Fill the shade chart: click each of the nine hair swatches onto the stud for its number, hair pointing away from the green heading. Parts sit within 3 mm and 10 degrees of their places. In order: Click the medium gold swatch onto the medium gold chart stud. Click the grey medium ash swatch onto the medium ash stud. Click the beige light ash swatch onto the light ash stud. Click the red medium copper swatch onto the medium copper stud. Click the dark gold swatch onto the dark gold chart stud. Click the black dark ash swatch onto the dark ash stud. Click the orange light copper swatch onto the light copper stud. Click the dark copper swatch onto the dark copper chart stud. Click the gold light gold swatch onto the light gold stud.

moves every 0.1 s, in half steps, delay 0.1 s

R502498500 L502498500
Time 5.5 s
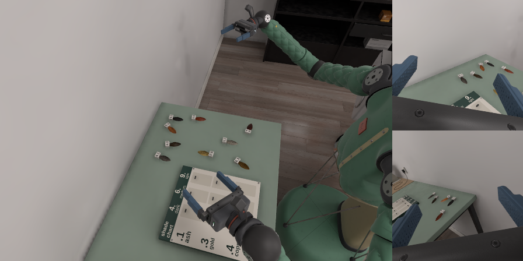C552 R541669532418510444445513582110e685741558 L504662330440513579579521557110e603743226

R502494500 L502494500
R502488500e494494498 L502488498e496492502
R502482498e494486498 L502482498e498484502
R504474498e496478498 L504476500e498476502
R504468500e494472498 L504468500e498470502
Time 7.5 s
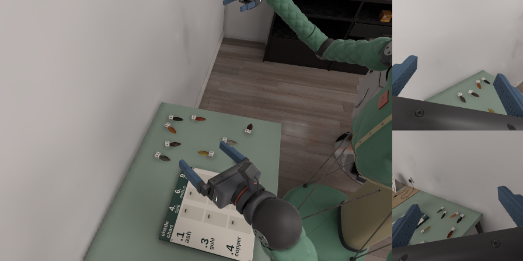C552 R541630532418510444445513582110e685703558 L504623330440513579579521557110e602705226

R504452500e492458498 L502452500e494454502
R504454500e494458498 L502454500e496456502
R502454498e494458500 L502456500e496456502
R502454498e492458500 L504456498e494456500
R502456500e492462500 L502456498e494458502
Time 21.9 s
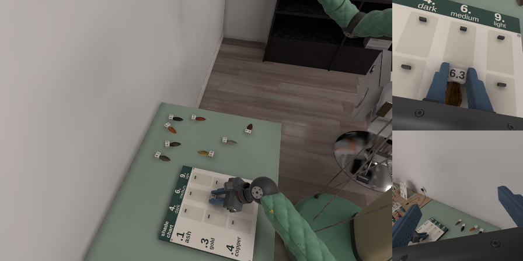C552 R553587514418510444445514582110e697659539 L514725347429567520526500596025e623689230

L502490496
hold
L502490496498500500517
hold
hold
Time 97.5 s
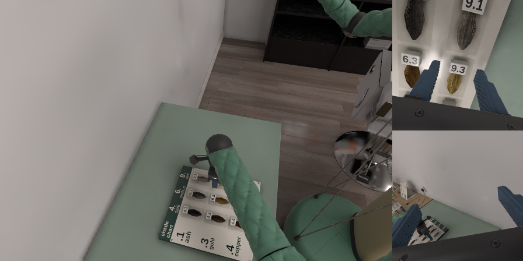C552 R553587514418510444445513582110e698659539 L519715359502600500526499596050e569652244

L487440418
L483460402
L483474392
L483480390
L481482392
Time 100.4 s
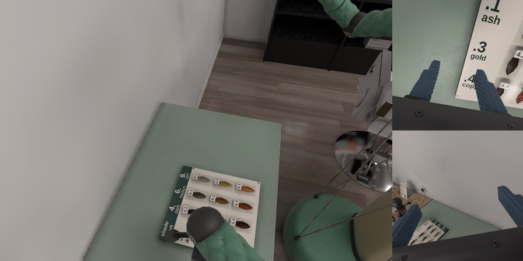C552 R553587513418510444445513582110e698659539 L507701294502600501526499596050e592624203

done
